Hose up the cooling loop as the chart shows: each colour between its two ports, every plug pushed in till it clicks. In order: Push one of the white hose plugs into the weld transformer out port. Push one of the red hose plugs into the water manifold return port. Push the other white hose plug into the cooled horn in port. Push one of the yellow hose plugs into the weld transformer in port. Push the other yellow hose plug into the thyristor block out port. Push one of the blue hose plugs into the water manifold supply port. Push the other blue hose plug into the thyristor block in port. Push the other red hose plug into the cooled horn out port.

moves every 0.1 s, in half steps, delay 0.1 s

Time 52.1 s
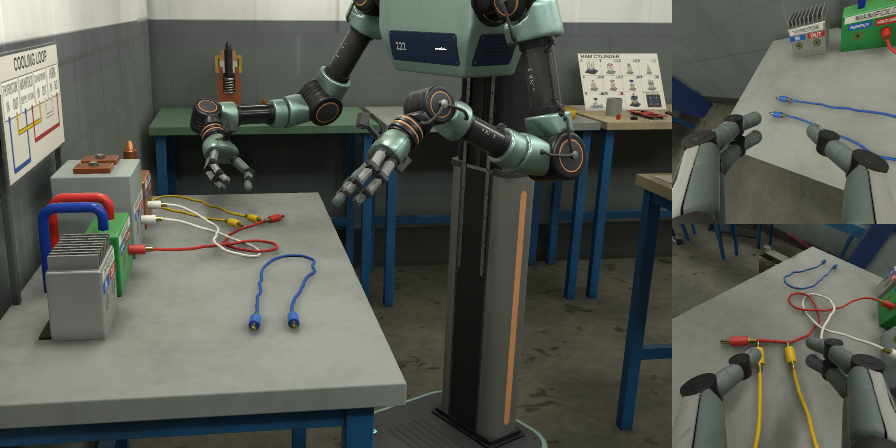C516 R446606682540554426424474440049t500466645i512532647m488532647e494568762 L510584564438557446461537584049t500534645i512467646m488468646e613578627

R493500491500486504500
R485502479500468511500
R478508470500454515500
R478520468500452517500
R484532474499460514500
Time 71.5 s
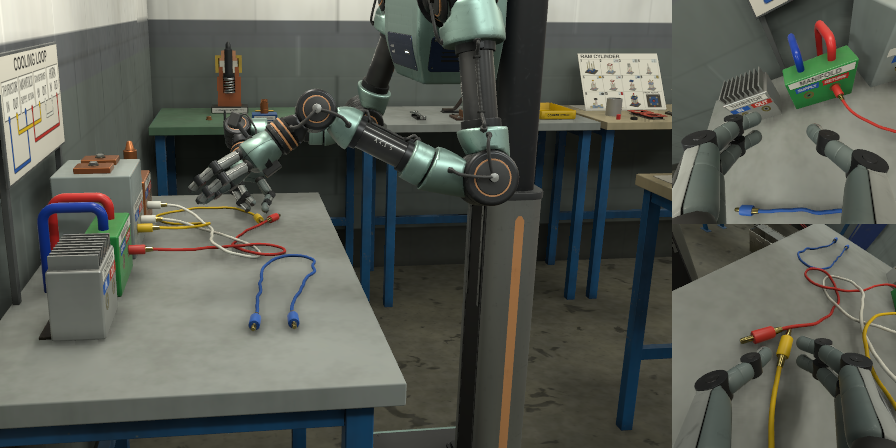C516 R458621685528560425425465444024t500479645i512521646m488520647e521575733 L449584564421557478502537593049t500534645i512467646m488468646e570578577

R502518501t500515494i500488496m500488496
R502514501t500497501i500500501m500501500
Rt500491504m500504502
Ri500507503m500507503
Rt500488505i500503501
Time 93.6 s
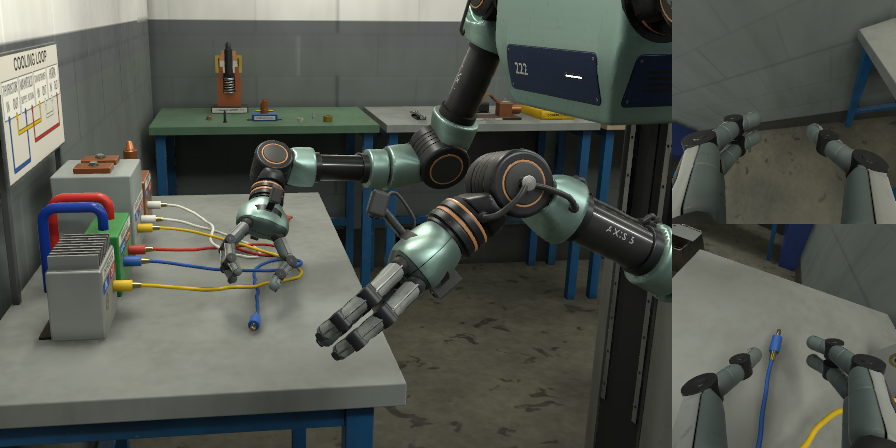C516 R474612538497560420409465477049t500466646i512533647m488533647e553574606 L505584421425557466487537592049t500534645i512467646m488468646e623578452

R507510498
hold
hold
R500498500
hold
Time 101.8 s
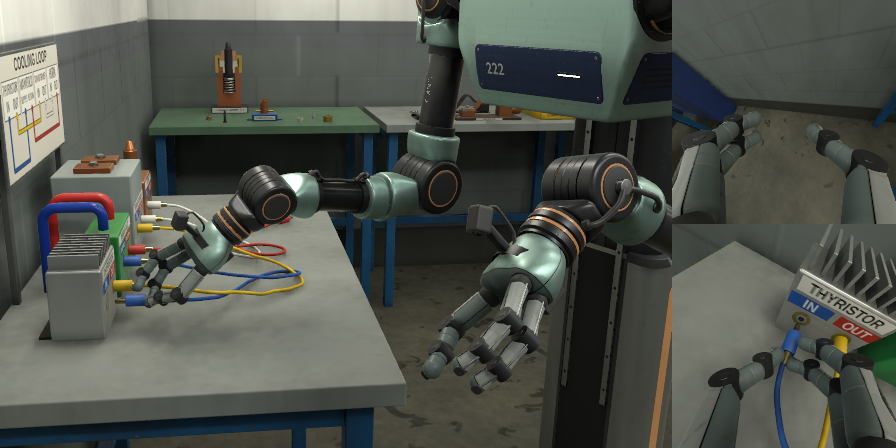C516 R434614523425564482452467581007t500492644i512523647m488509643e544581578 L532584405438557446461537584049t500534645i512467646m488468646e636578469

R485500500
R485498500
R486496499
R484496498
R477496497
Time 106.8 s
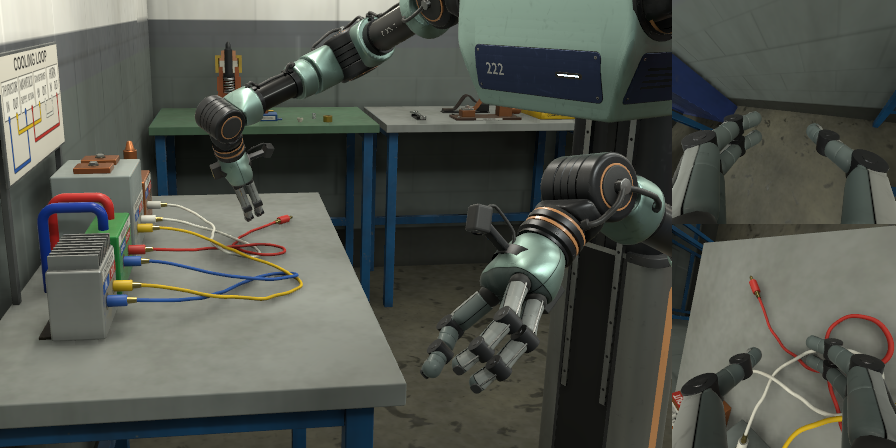C516 R459605638515580558553543427049t500466646i512532647m488533647e513529643 L532584405438557446461537584049t500534645i512467646m488468646e636578469

R525502598498456428500
R523502593496460429500
R524504587489462429500
R524512581484464431500
R520524564485472445500
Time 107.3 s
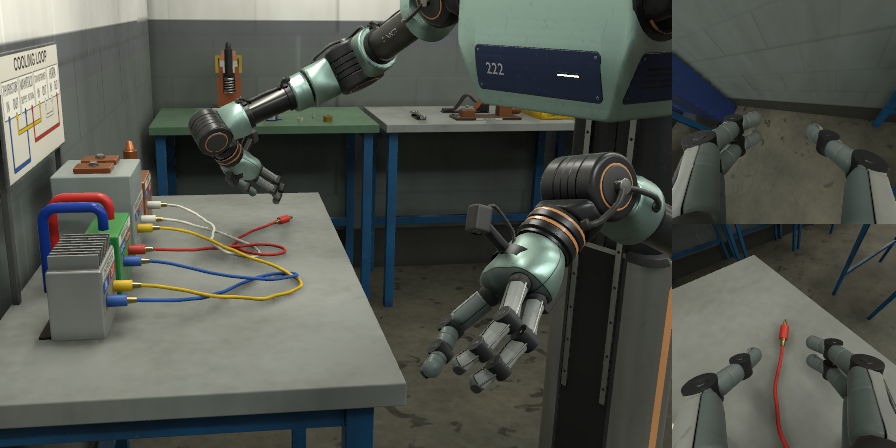C516 R465606663540566564588492454049t500466646i512532647m488533647e514535641 L532584405438557446461537584049t500534645i512467646m488468646e636578469

R516536547487480456500
R509534525493488474500
R504522506497492490500
R503508499
hold
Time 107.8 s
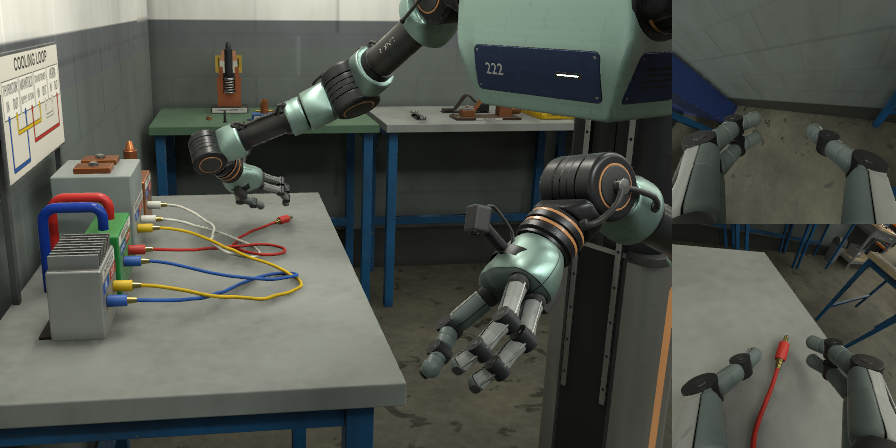C516 R468614672549559564587464466049t500466646i512532647m488533647e512546632 L532584405438557446461537584049t500534645i512467646m488468646e635578469

hold
hold
R504512501t500505500i500495500m500495500
R507526503500502500500t500512500i500487500m500487500
R511536504t500512500
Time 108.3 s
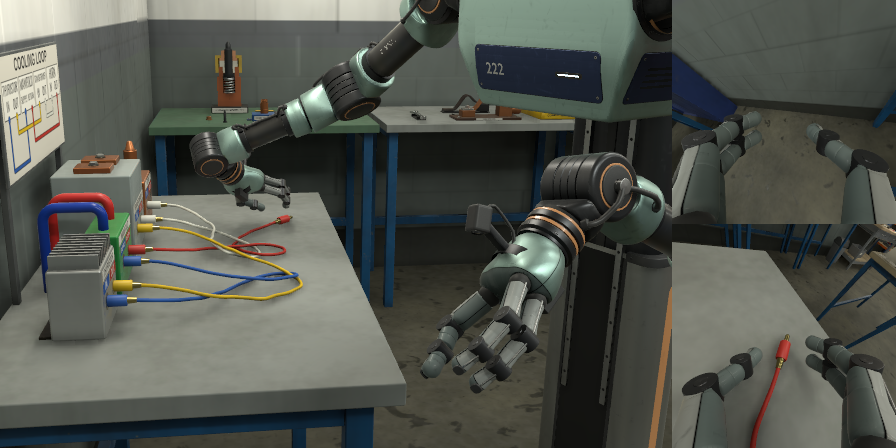C516 R468616672548559565587464467045t500469646i512530647m488531647e512547632 L532584405438557446461537584049t500534645i512467646m488468646e635578469

R511538504t500505499i500496499m500496499
R509536504501500503500t500515495i500488496m500488496
R504526501t500504499i500496499m500496499
R502516501t500511497i500490498m500490498
R503510499t500514494i500488496m500488496
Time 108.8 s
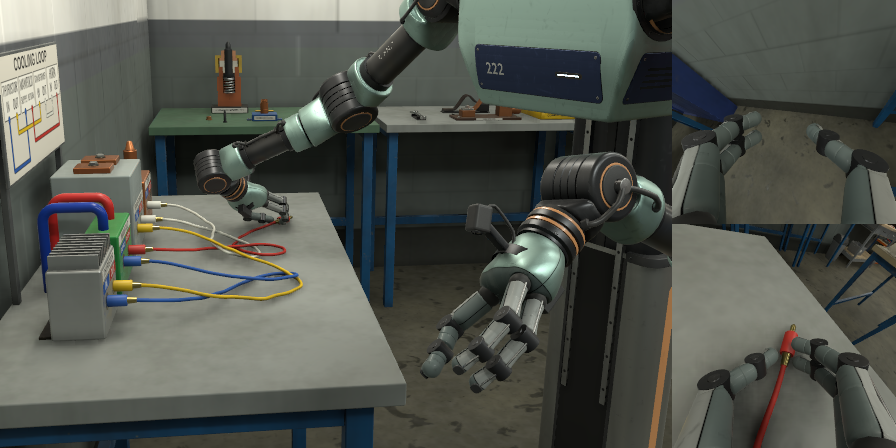C516 R470624673549559565587465466013t500486643i512516645m488517645e511552625 L532584405438557446461537584049t500534645i512467646m488468646e636578469

R505510498t500492503i500504501m500503501
R503508497t500488505i500507503m500506503
Rt500484506i500509503m500508503
Ri500504501
Rt500495503i500505500m500490500
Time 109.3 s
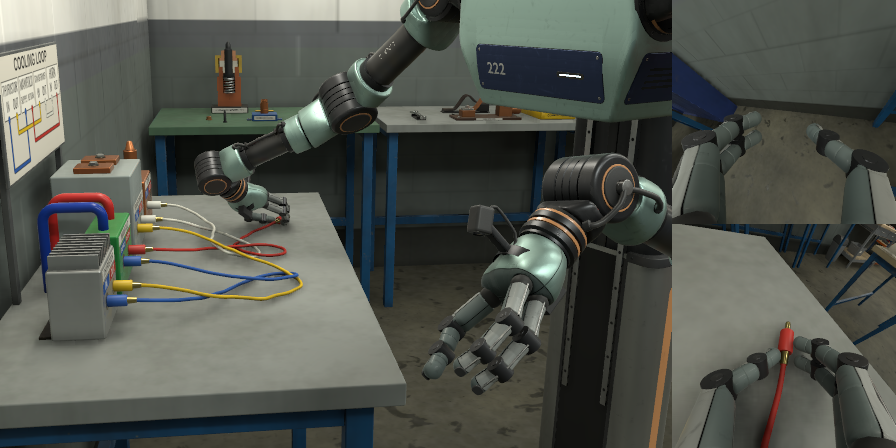C516 R470624673549558565587465466014t500488643i512519647m488519647e510552624 L532584405438557446461537584049t500534645i512467646m488468646e635578469

Rt500499503i500503500m500479491
Rt500517495m500479491
Rm500479490
Rm500480489
Rt500512495
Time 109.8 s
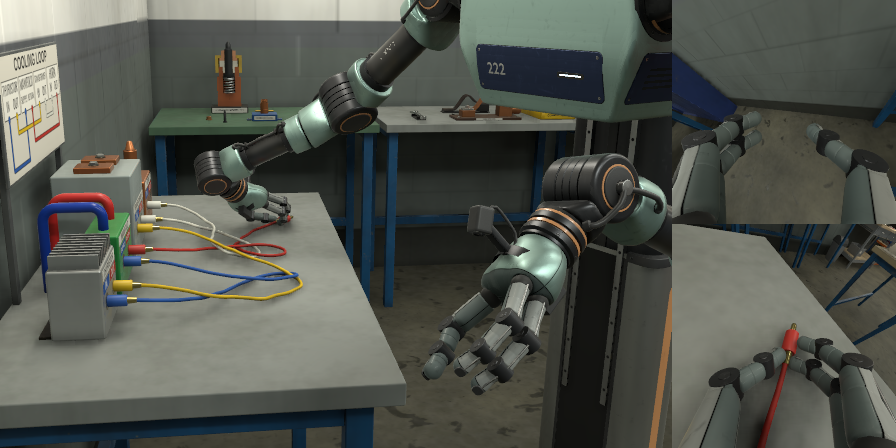C516 R470624673549558565587465466006t500494643i512522647m488511644e510552624 L532584405438557446461537584049t500534645i512467646m488468646e635578469

Rt500513495
hold
Rt500513495
hold
hold
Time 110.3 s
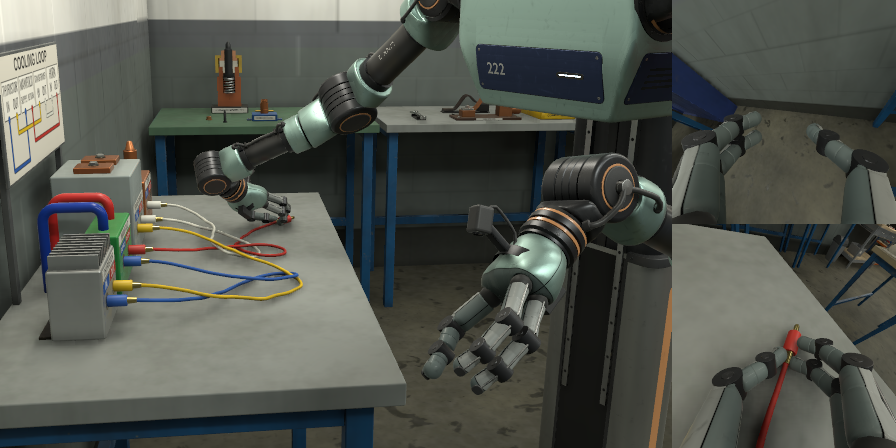C516 R470624673549558565587465466005t500495644i512522647m488512644e510552624 L532584405438557446461537584049t500534645i512467646m488468646e635578469

hold
R503496499
R503480499
R502444501499502502500
R498414495500506504500
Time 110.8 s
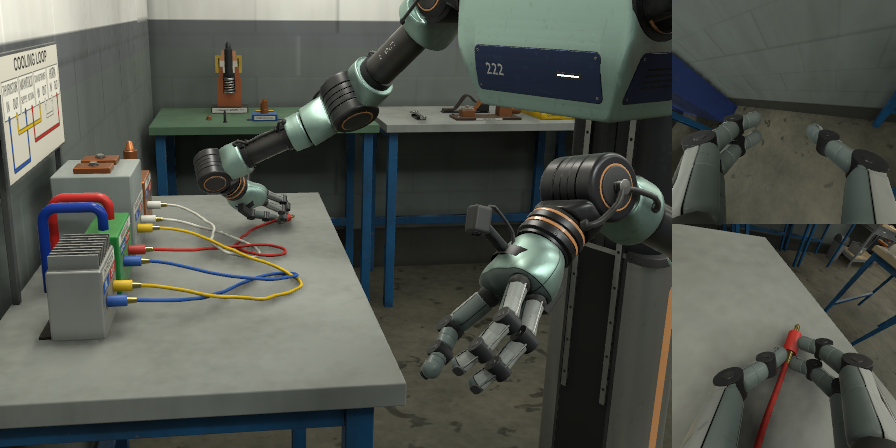C516 R470622673549559564587465466005t500495644i512522647m488512644e511551626 L532584405438557446461537584049t500534645i512467646m488468646e635579469

R486416481501520513500
R473440466504536523500
R455466452504552534500
R446486442502562539500m500480489
R442494436499570540500
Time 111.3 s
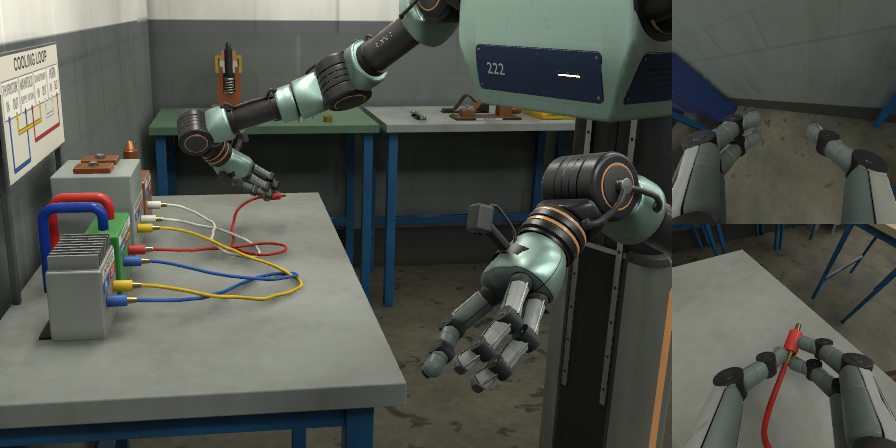C516 R462608665553568551579483441005t500495644i512522647m488512644e508542632 L532584405438557446461537584049t500534645i512467646m488468646e635578469

R444494435497574540500
R449494434495574539500
R455494441495568535500
R468496457495548524500
R482496476495528513500
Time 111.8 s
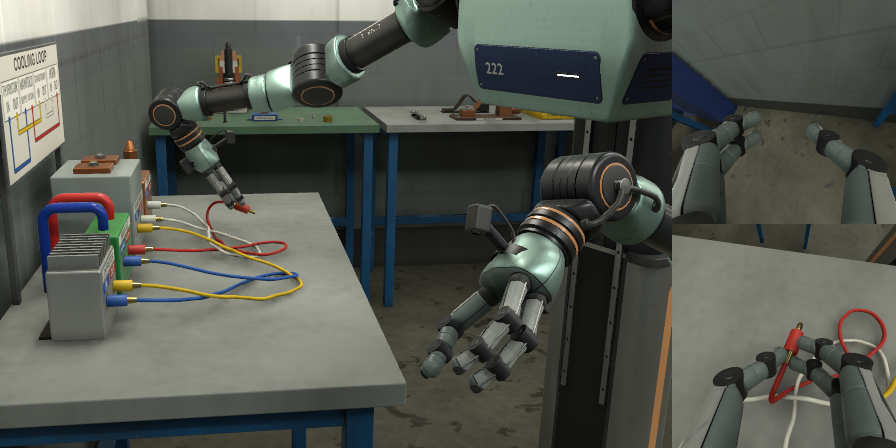C516 R448607648549586515531499405005t500495644i512522647m488512644e496539622 L532584405438557446461537584049t500534645i512467646m488468646e636578469

hold
hold
R503498499
hold
hold
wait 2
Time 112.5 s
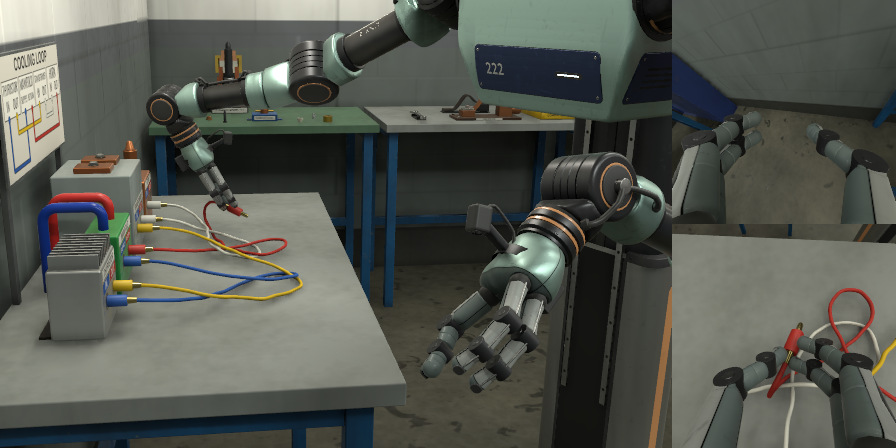C516 R446607646547588510524498403005t500495644i512522647m488512644e494538621 L532584405438557446461537584049t500534645i512467646m488468646e636578469

R505498498
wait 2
R503496499
hold
B499497497
B496487488
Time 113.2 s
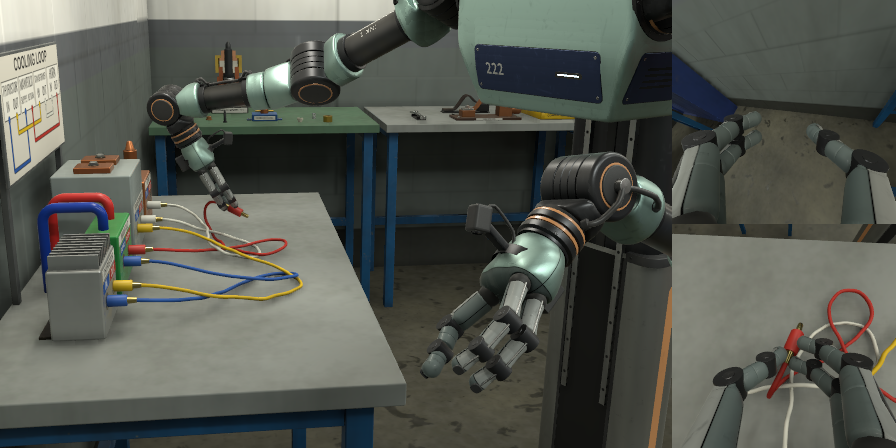C516 R447607645547588510524498403005t500495644i512522647m488512644e495538621 L532584405438557446461537584049t500534645i512467646m488468646e636578469

B491473476
B486460464
B482450455
B480443448
R502500505499502502500 B479441446
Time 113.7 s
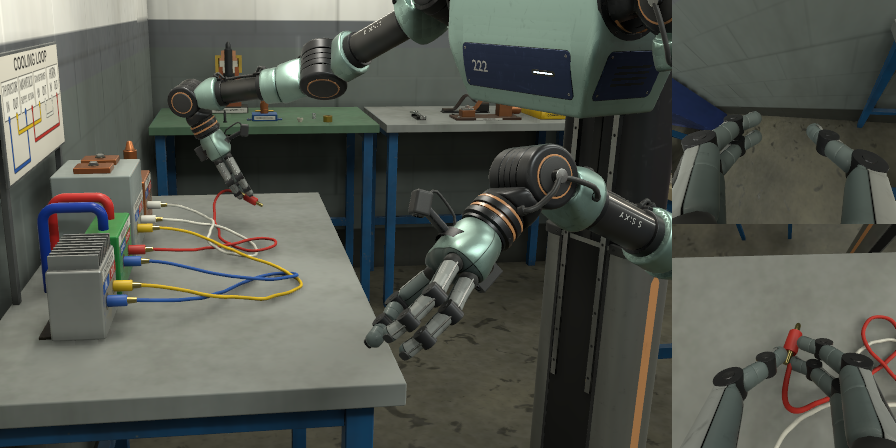C516 R454607674547588506515499401005t500495644i512522647m488512644e499538647 L516584427433557453470537588049t500534645i512467646m488468646e625578481

B479442447
R504494495 B481449453
B485457460
B490470471
B495485486
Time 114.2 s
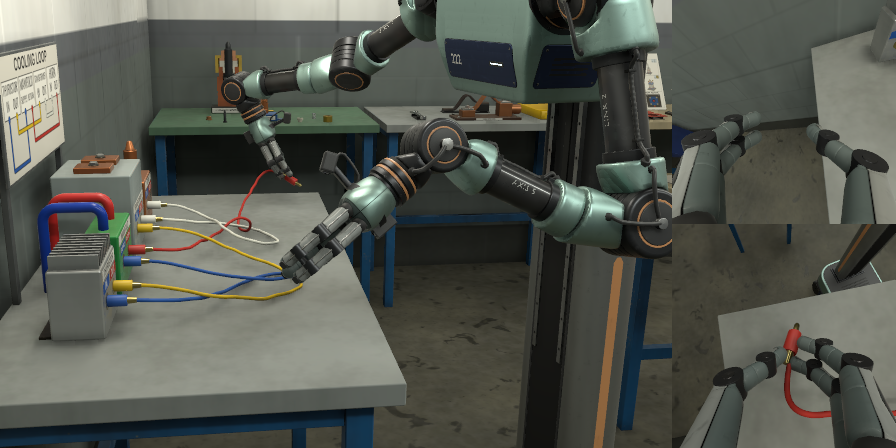C516 R474608729547588497496498400005t500495644i512522647m488512644e515538692 L492583474426557465486538591049t500534645i512467646m488468646e608578506

hold
hold
hold
hold
R503502508500500500500
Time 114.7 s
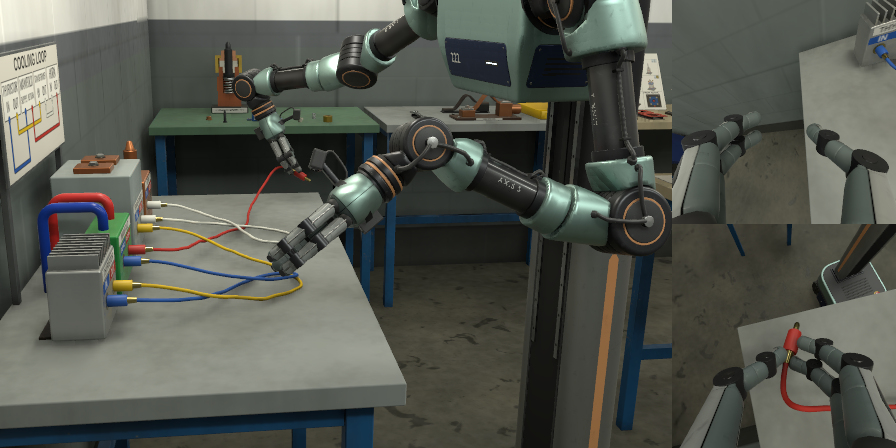C516 R477607734547588496494499400005t500495644i512522647m488512644e517538698 L489584479425557467488537592049t500534645i512467646m488468646e606578509

hold
hold
hold
hold
hold
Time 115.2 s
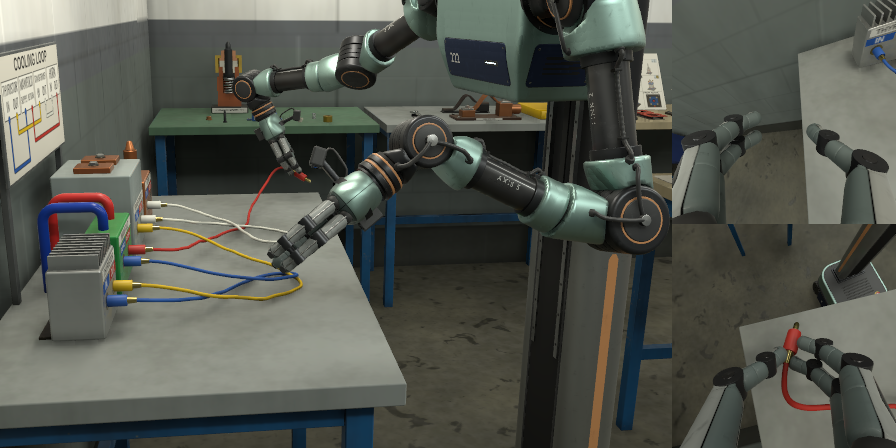C516 R477607735547588496494499400005t500495644i512522647m488512644e517538698 L489584480425557467488537592049t500534645i512467646m488468646e606578510

hold
R502498490498508499500
R501498470496520499500
R494496435494544498500
R486496406491566494500
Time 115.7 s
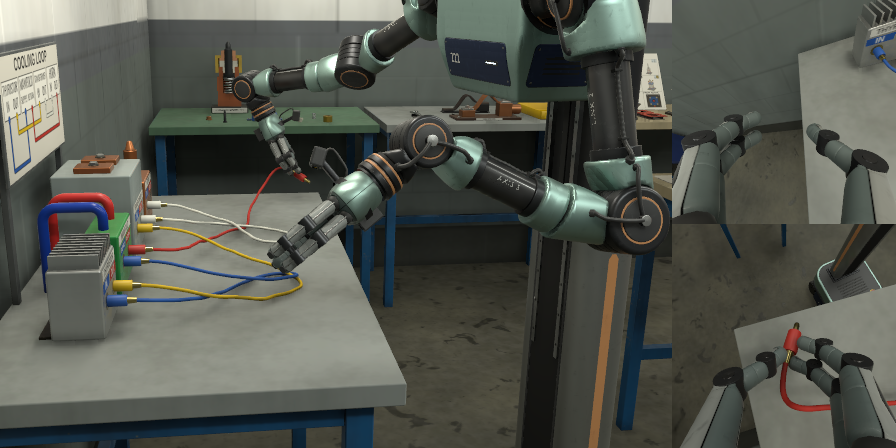C516 R477608733547588493490498401005t500495644i512522647m488512644e517538697 L489584480425557467488537592049t500534645i512467646m488468646e606578510

R473496388487580495500
R461498386484584498500
R448498387483590500500
R438496396482590502500
R426496404483592506500
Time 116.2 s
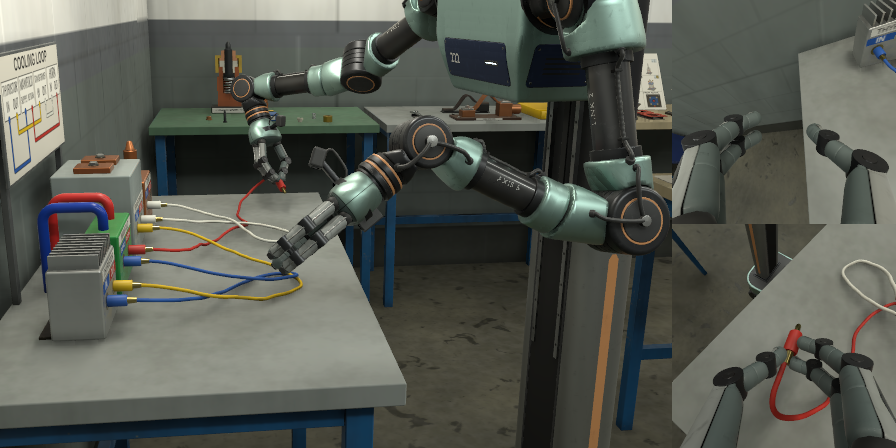C516 R468608705532584455429490431005t500495644i512522647m488512644e520541698 L489584480425557467488537592049t500534645i512467646m488468646e606578510

R419496416484588509500
R412496429485590511500
R408496444487590512500
R410496462488590515500
R415498475490586515500
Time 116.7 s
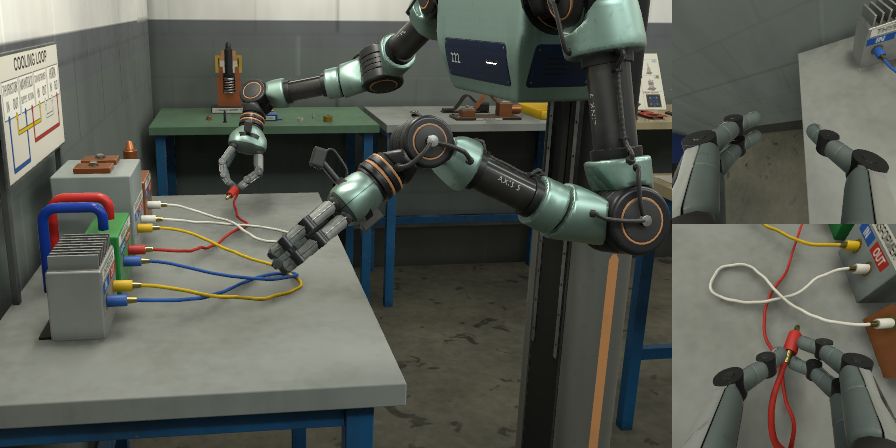C516 R445607685482577439402480504005t500495644i512522647m488512644e531541704 L489584480425557467488537592049t500534645i512467646m488468646e606578510

R425498489494582515500
R434498499497578514500
R444500506499568514500
R450504508500560515500
R451514509502544512500
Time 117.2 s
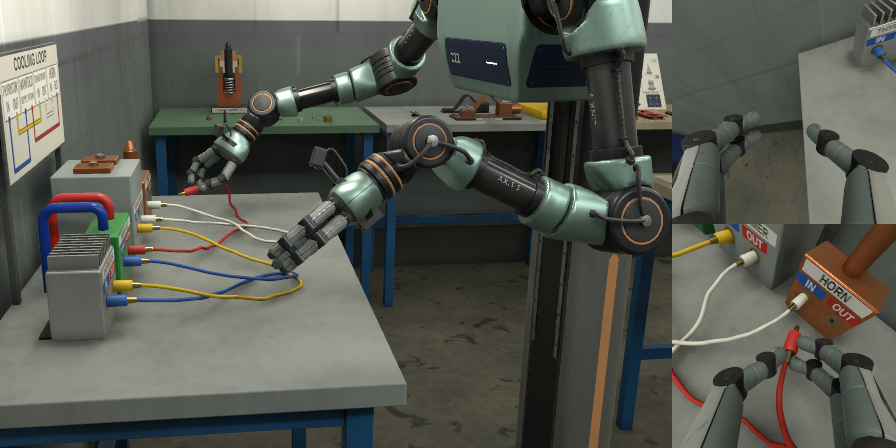C516 R425608683438570465430472566005t500495644i512522647m488512644e538544705 L489584480425557467488537592049t500534645i512467646m488468646e606578510

R453524505501530509500
R463526500500516504500
R477518497
R492508499502502501500
R500502500
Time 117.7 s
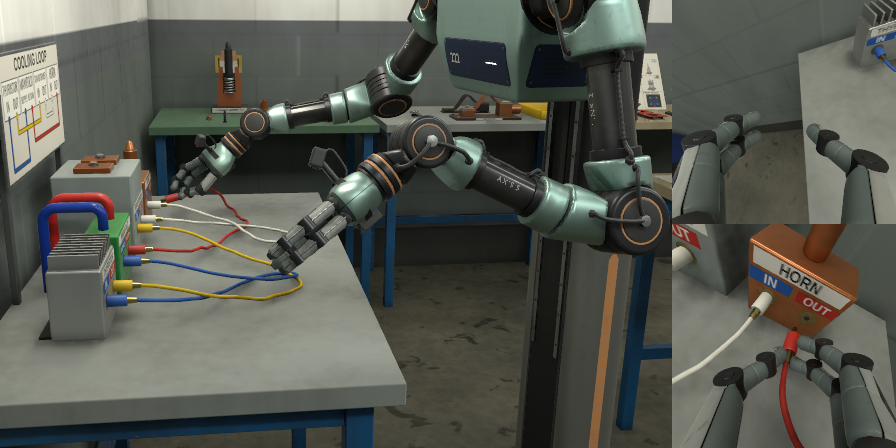C516 R415613684428566480449468580005t500495644i512522647m488512644e534554695 L489584480425557467488537592049t500534645i512467646m488468646e606578510

hold
hold
R504500501497506518500
R505502504495510535500
R502504505495510535500
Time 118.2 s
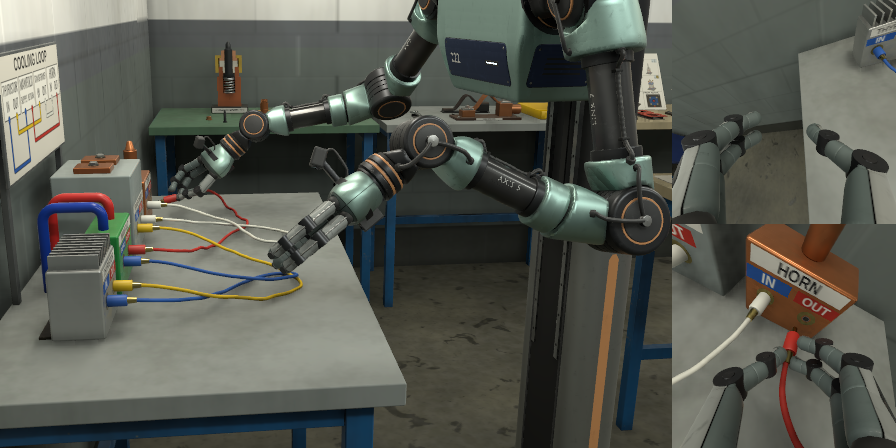C516 R414614685425563482452466581005t500495644i512522647m488512644e535555694 L489584480425557467488537592049t500534645i512467646m488468646e606578510

R492500503497508525500
R491498501499504514500
hold
hold
hold
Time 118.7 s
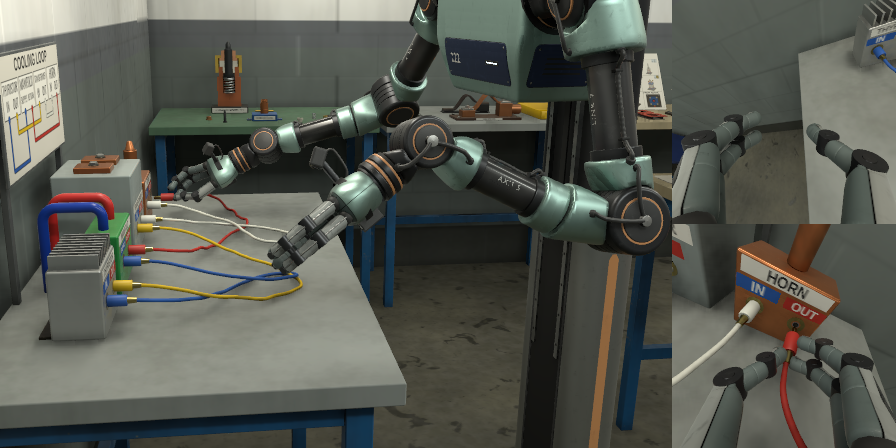C516 R413614686413547484463460584005t500495644i512522647m488512644e538559692 L489584480425557467488537592049t500534645i512467646m488468646e606578510

hold
hold
hold
R503496499
hold
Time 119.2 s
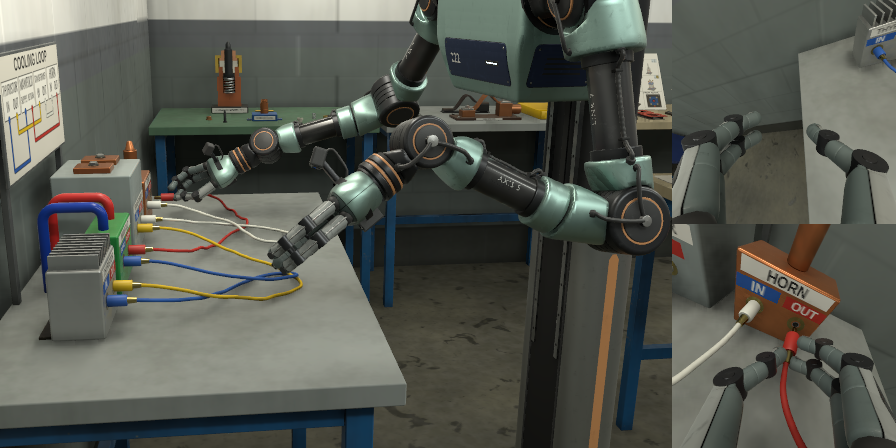C516 R413614686413547484463460584005t500495644i512522647m488512644e538559692 L489584480425557467488537592049t500534645i512467646m488468646e606578510

hold
hold
R502498501
R500500500501500503500
R499500497
R497498497499502502500
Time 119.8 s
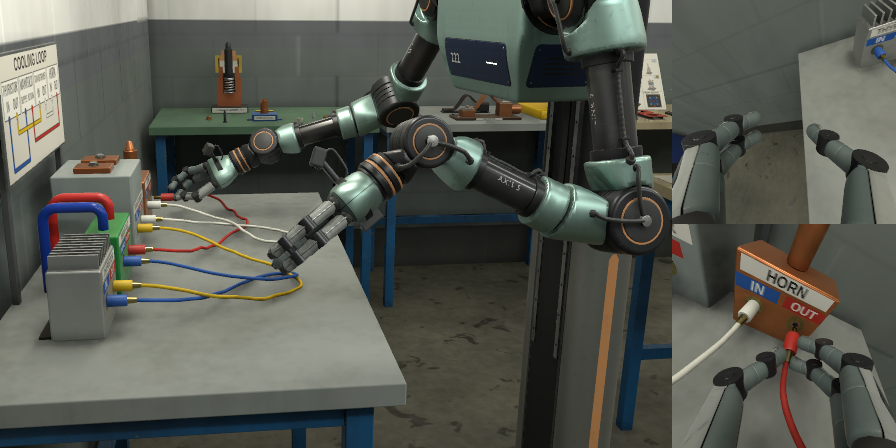C516 R412614686413547485463460584005t500495644i512522647m488512644e538559692 L489584480425557467488537592049t500534645i512467646m488468646e606578510

R493498497
R491498496499500502500
R488496497
R486496497
R484496498
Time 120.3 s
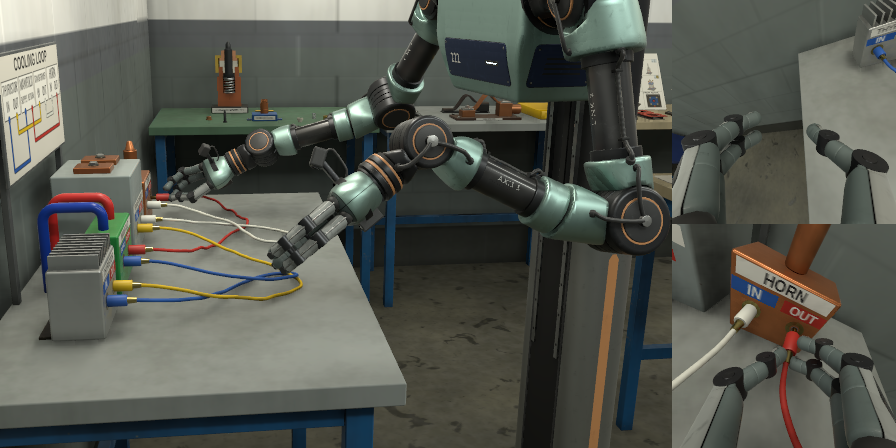C516 R410614685413546485464460584005t500495644i512522647m488512644e536560690 L489584480425557467488537592049t500534645i512467646m488468646e606578510

R478494496
R472494495
R472494495
R471490493
R469490492
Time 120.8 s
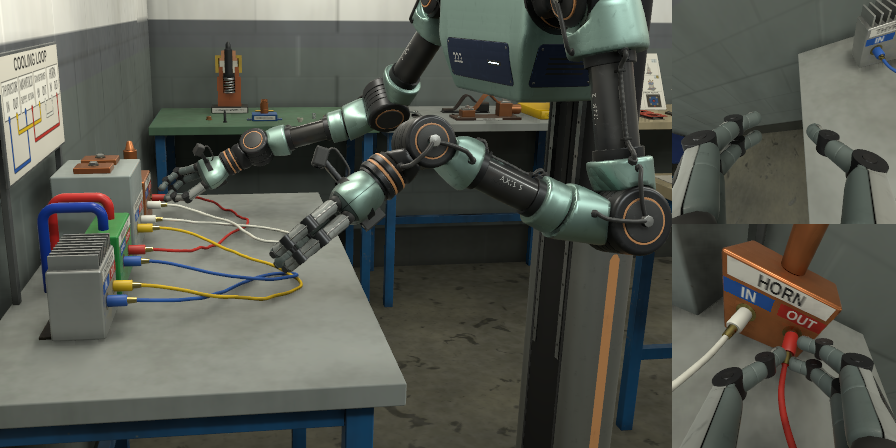C516 R407614685413547485464460584006t500494645i512522647m488511643e532561687 L490583480425557467488537592049t500534645i512467646m488468646e606578510

hold
hold
R488494497
R499496497
R505498498
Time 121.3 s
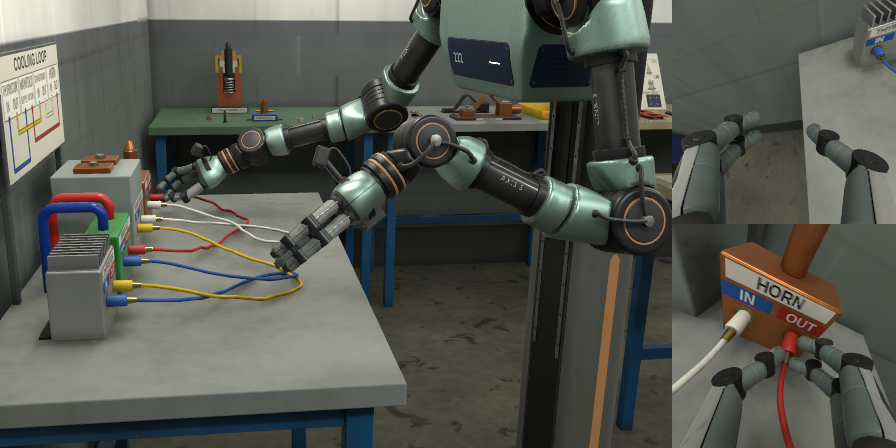C516 R406614685413547485464460584006t500493645i512522647m488510642e531561686 L490583480425557467488537592049t500534645i512467646m488468646e606578510

R510498497
R510498497
hold
hold
hold
Rt500496499i500495500m500506504
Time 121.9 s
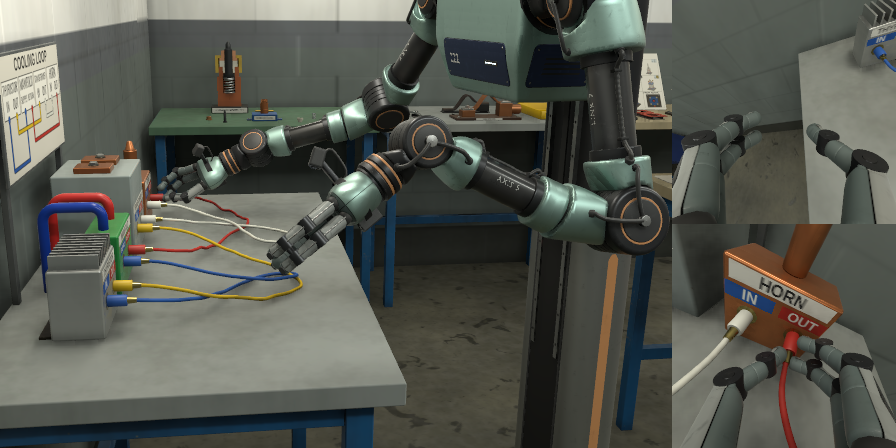C516 R407614685412546485464460584005t500495645i512522647m488512643e533560687 L489584480425557467488537592049t500534645i512467646m488468646e606578510

R504496500t500474500i500503500m500517504
Rt500468500i500511500m500527504
Rt500470500m500525502
R510488502t500489500m500510500
R523476503t500500501m500500499
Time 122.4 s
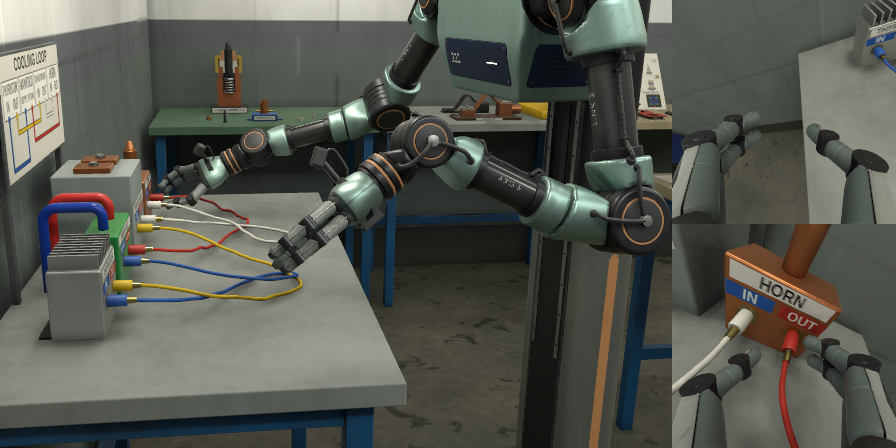C516 R407614685412546485464460584048t500466645i512529647m488533648e533560688 L489584480425557467488537592049t500534645i512467646m488468646e606578510

R538462502t500504501m500496499
R545450501
R545448494500500500500
R540456479
R534468462499500497500
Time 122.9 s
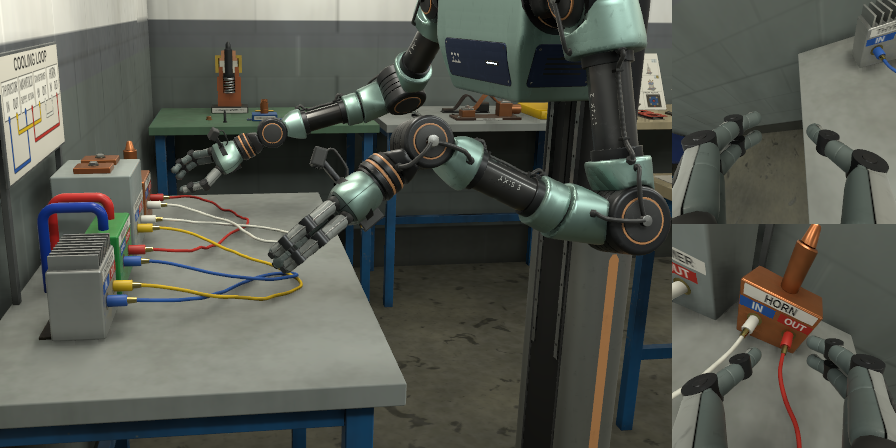C516 R417604685413546485464459584050t500466646i512533647m488533647e542553699 L489583480425557467488537592049t500534645i512467646m488468646e606578510

R535472439500500496500
R544468412500500494500
R552462391
R556460380500500494500
R558458375500500494500
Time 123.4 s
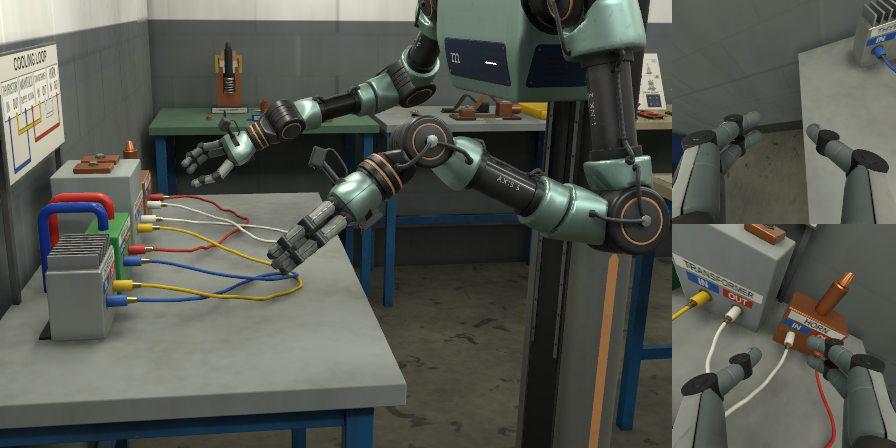C516 R427596664414549485463461584050t500466646i512533647m488533647e548549704 L489584480425557467488537592049t500534645i512467646m488468646e606578510

R558460375503500493500
R554462380502500494500
R550464391500500494500
R544468406500500494500
R537472418
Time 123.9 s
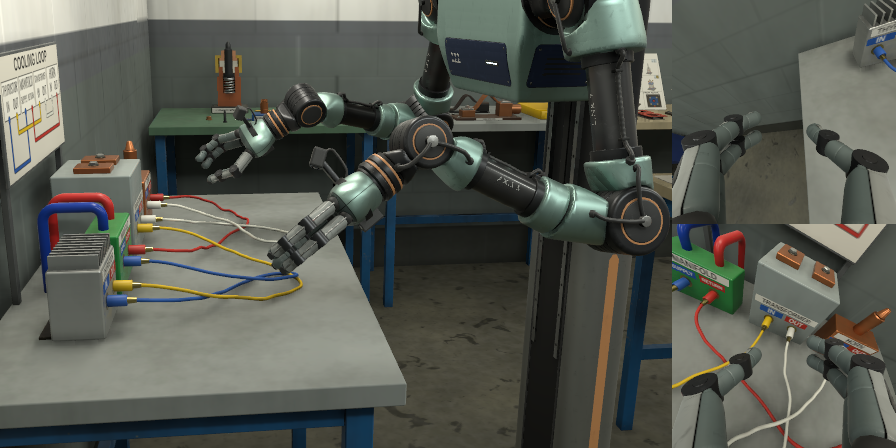C516 R441587634417555487461462584050t500466646i512533647m488533647e556568685 L489584480425557467488537592049t500534645i512467646m488468646e606578510

R528480440501500496500
R518488464
R509494482
hold
R502498501
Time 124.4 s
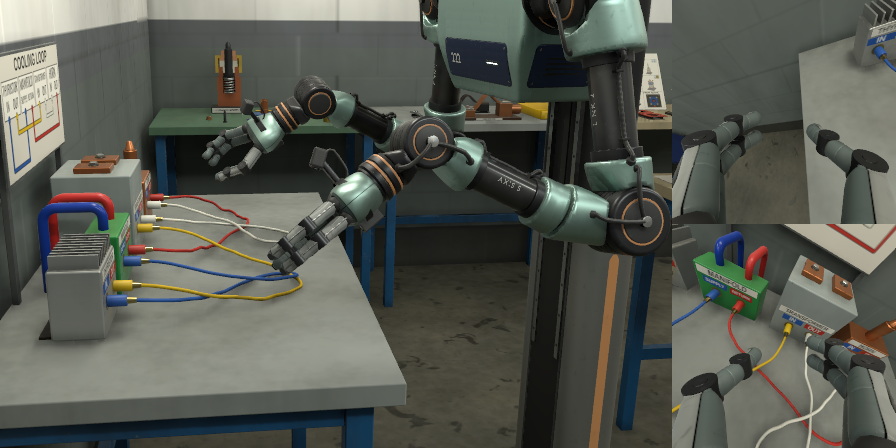C516 R446584622419557487460462584050t500466646i512533647m488533647e561578661 L489584480425557467488537592049t500534645i512467646m488468646e606578510

hold
hold
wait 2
R502500501
hold
R502500501
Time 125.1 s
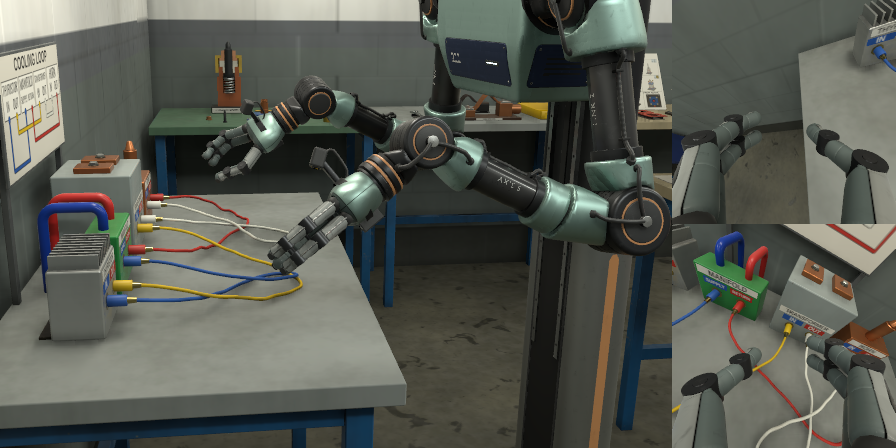C516 R446584622419557487460462584050t500466646i512533647m488533647e561579660 L489584480425557467488537592049t500534645i512467646m488468646e606578510

hold
hold
hold
hold
hold
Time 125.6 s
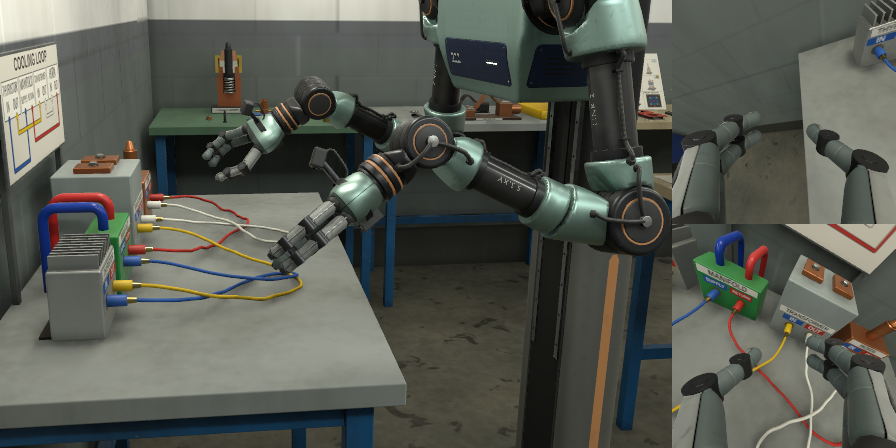C516 R446584622419557487460462584050t500466646i512533647m488533647e561579660 L489584480425557467488537592049t500534645i512467646m488468646e606578510

hold
hold
hold
hold
hold
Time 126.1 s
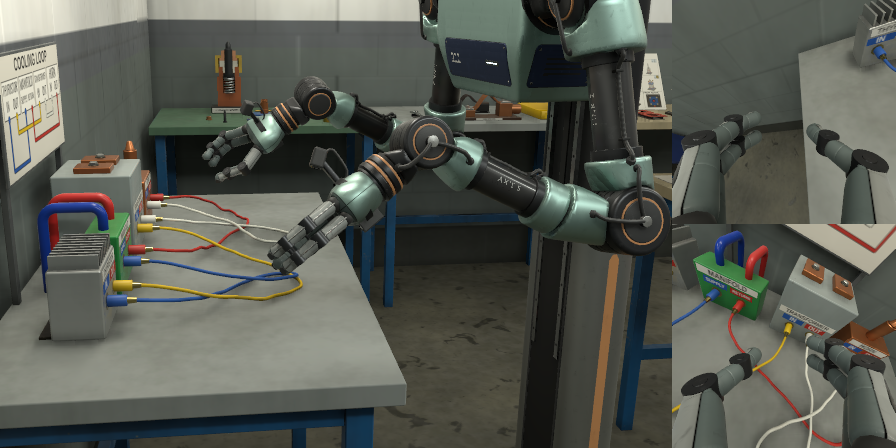C516 R446584622419557487460462584050t500466646i512533647m488533647e561579660 L489584480425557467488537592049t500534645i512467646m488468646e606578510

done
